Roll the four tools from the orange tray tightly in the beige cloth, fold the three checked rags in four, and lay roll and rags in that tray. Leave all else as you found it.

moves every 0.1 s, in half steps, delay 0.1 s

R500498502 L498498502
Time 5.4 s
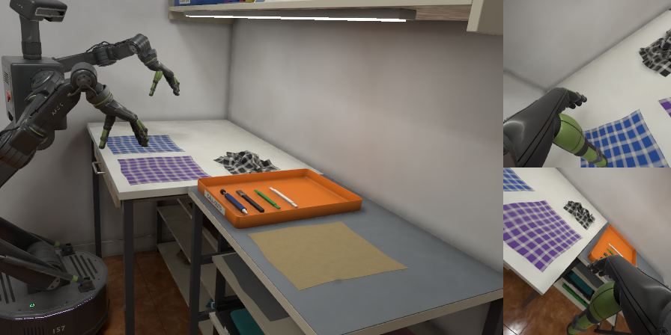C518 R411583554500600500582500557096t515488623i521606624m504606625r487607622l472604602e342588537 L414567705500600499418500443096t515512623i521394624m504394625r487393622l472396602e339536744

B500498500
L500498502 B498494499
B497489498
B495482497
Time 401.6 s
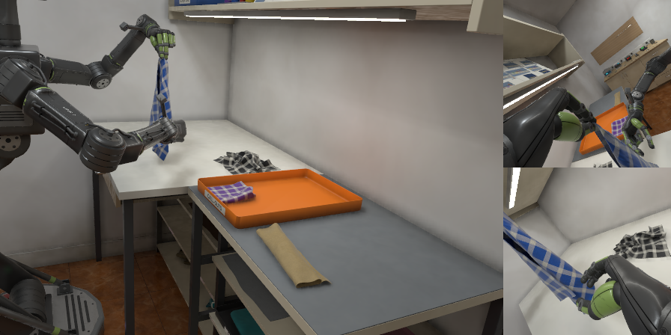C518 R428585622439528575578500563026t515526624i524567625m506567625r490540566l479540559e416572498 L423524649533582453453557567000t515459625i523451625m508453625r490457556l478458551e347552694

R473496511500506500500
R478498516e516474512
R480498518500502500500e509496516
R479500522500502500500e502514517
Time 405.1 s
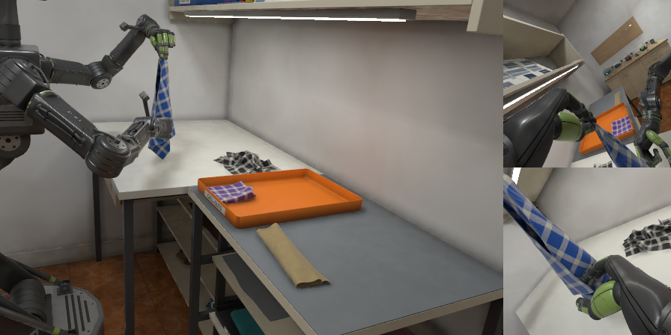C518 R415586635445528578582500558026t515526624i524567625m506567625r490540566l479540559e416579507 L423524649533582453453557567000t515459625i523451625m508453625r490457556l478458551e347552694

hold
hold
hold
hold
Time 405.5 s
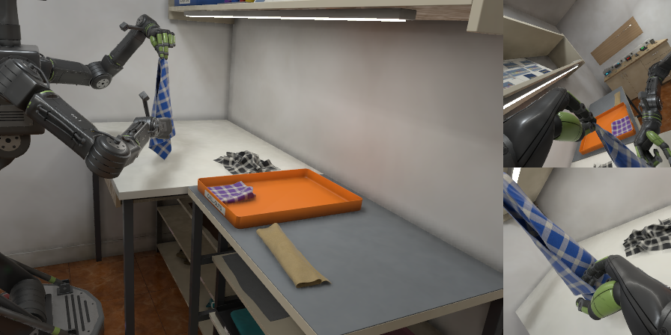C518 R415586635445528579582500558026t515526624i524567625m506567625r490540566l479540559e416579507 L423524649533582453453557567000t515459625i523451625m508453625r490457556l478458551e347552694

hold
hold
hold
hold
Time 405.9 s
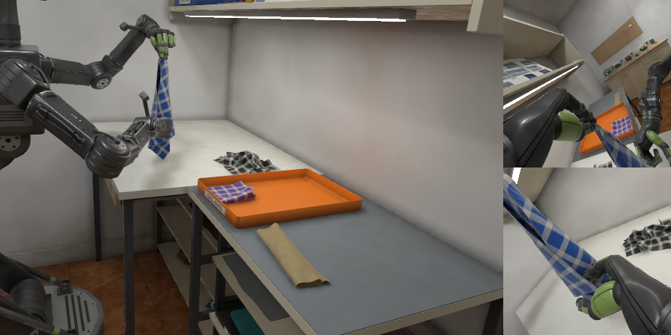C518 R415586635445528579582500558026t515526624i524567625m506567625r490540566l479540559e416579507 L423524649533582453453557567000t515459625i523451625m508453625r490457556l478458551e347552694

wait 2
R500498500t500505500i500496500m500495500
R502498502
R501498504t500505500i500496500m500495500
R501498504t500504500i500496500m500495500
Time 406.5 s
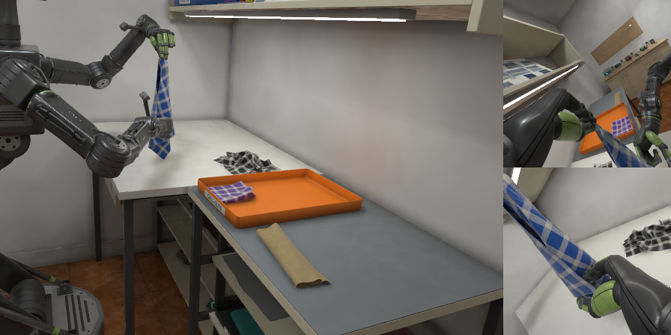C518 R416586636445528579582500558017t515531624i524563625m506563625r490540566l479540559e416579508 L423524649533582453453557567000t515459625i523451625m508453625r490457556l478458551e347552694

R501500504t500504500i500496500m500495500
R502500502t500504500i500496500m500495500
Rt500505500i500496500m500495500
R498498500t500505500i500496500m500495500
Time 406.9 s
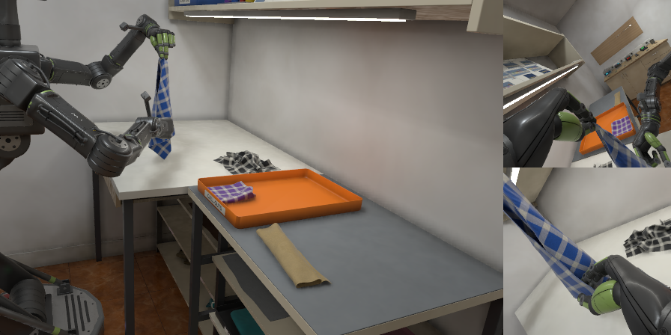C518 R416586637445528579582500558009t515535624i524559625m506558625r490540566l479540559e417579509 L423524649533582453453557567000t515459625i523451625m508453625r490457556l478458551e347552694

Rt500505500i500496500m500495500
Rt500505500i500495500m500495500
Rt500505500i500495500m500495500
Rt500506500i500495500m500494500
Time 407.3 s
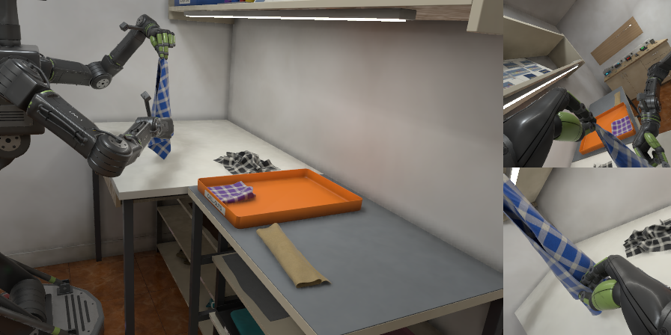C518 R416586637445528579582500558000t515539625i524555625m506553626r490540566l479540559e417579509 L423524649533582453453557567000t515459625i523451625m508453625r490457556l478458551e347552694

Rt500507499i499494500
Rt500503499i499494499
Rt500509497i499496498m499493496
Rt501518494i498493497m499490494r500501498l500500498
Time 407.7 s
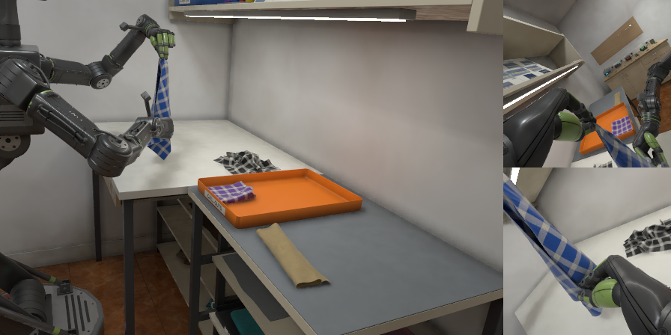C518 R416586637445528579582500558000t516538626i524551626m507551628r490540566l479540559e417579509 L423524649533582453453557567000t515459625i523451625m508453625r490457556l478458551e347552694

Rt502526491i497491496m498487493r500500497
Rt502528490i497491496m498487493l500500497
Rr500500497
Rm497486492r500500497l501501498
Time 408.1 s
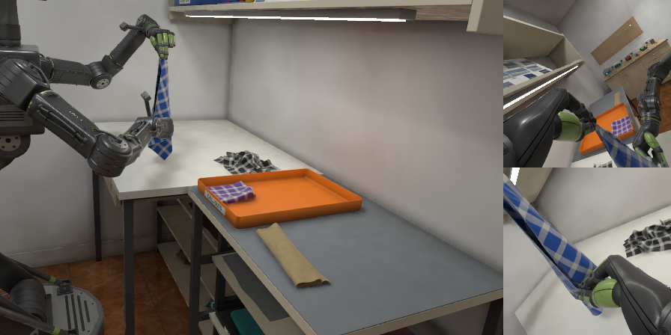C518 R416586637445528579582500558000t516540626i524549625m505549626r490540563l479540557e417579509 L423524649533582453453557567000t515459625i523451625m508453625r490457556l478458551e347552694

Rr500500497l501501498
Rr500500497l501501498
Rl500500498
Rr500501497l500500498
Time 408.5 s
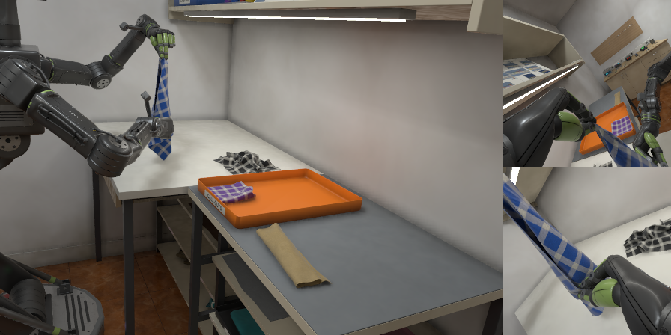C518 R416586637445528579582500558000t517540626i524549625m507548626r490540560l479541554e417579509 L423524649533582453453557567000t515459625i523451625m508453625r490457556l478458551e347552694

Rl500500498
Rl500500498
Rr499501499l500501498
Rr499501499
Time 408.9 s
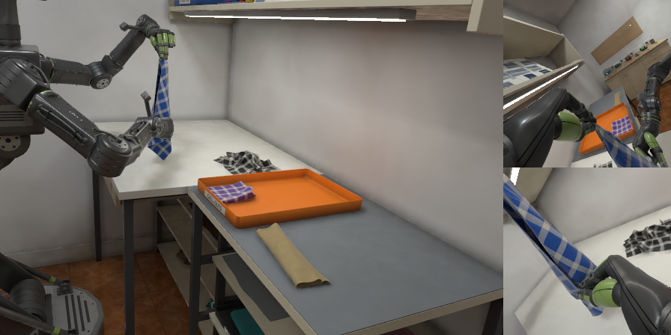C518 R416586637445528579582500558000t517540626i524549625m507548626r491541557l479541552e417579509 L423524649533582453453557567000t515459625i523451625m508453625r490457556l478458551e347552694

Rl500501499
Rr500501499
R498496498r500502499 L496498499500498500500
R500494492497502495500 L494498501500494500500
R501490484494504490500 L491500502500490498500
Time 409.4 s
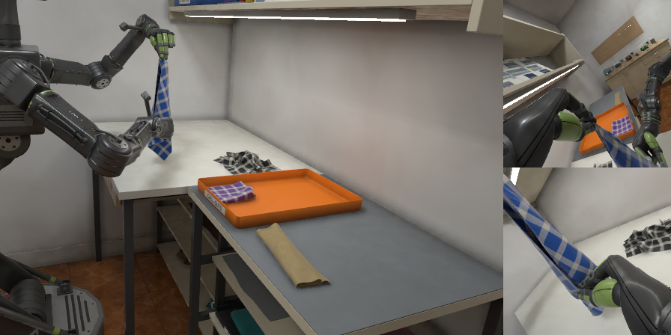C518 R416586636445529579582500557000t517540626i524549625m507548626r490543556l478542551e416579508 L423524649534582454451557566000t515459625i523451625m508453625r490457556l478458551e346553695

R502486474491506486500 L487502505500484498500
R503482466487508483500 L482506508500478500500e460506522
R507478460484510480500 L480508508500472500500
R507476459482512478500 L480508508500470500500
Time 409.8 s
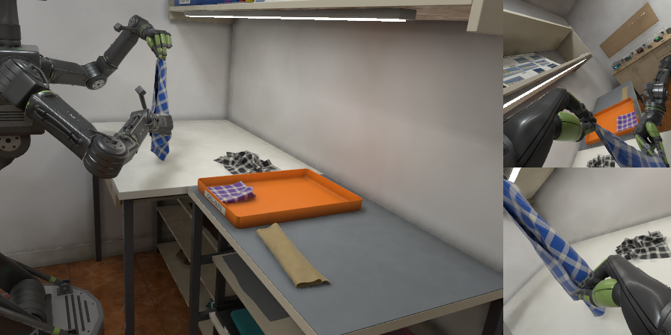C518 R418583630454542578585494553000t517540626i524549625m507548626r490543556l478542551e415578503 L420526651541582460442557557000t515459625i523451625m508453625r490457556l478458551e338554699

R509472459481512475500 L480510508500470500500
R508472461483512476500 L480512508500470500500
R507472460483512476500 L480514506500470500500
R506472462483512476500 L479512504500470500500
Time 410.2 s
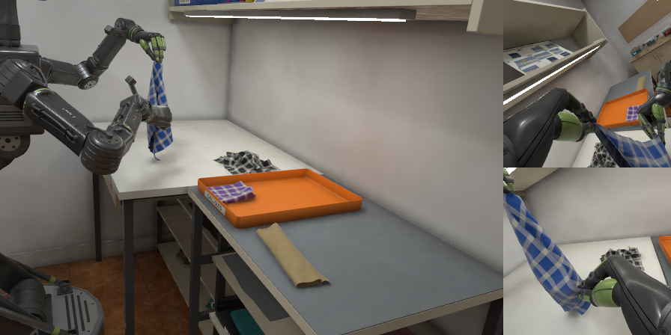C518 R420579622469558576587486547000t516540626i524549625m507548626r490543556l478542551e416574500 L417528653548582469431557545000t515459625i523451625m507453625r490457556l478458551e331555702

R506470464483512476500 L479514502500470500500
R506470464480512477500 L482516500500470500500
R505468466481512475500 L482516500500470500500
R505468468483512476500e514464503 L482516500500470500500
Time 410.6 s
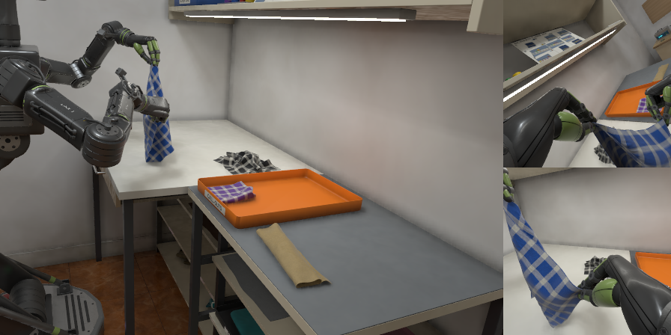C518 R423573613489573567588475541000t516539626i524549625m507548626r490543556l478542551e418567497 L413532654554582482422557526000t516459625i523451625m507454625r490457556l478458551e321555705

R504468470482512478500e516464503 L484518499500468500500
R504466470480512477500i497491496e516468510 L484520497500468500500
R502466472480510477500 L482520496500470500500
R502466474483510476500 L483520494502470500500
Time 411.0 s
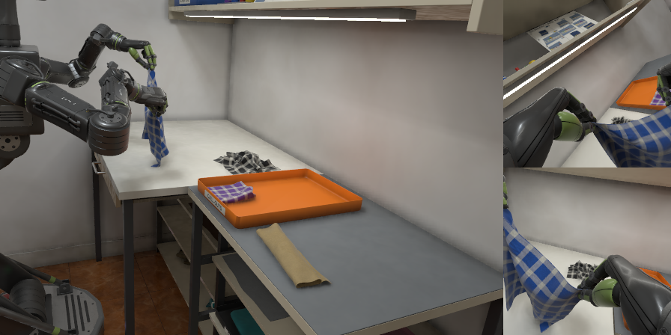C518 R425568607506581558587467537000t516539626i524549625m507548625r490543556l478542551e420562498 L410537654557582493419557510000t516459625i523451625m507454625r490457556l478458551e320555705

R502466474483512476500 L485520493502470500500
R501466476481512475500 L485522493500470500500
R504468480482510480500 L486522491500470500500
R503478488488508487500 L488518491500474500500
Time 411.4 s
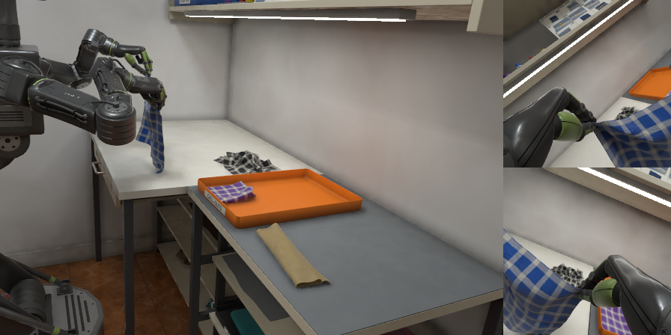C518 R427561601527585545582455535000t516539626i523548625m507547625r490543556l478542551e424555504 L407542654557582508419557489000t516459625i523450625m507454625r490457556l478458551e325556704

R501490494495504495500 L493508494500484500500
hold
hold
hold
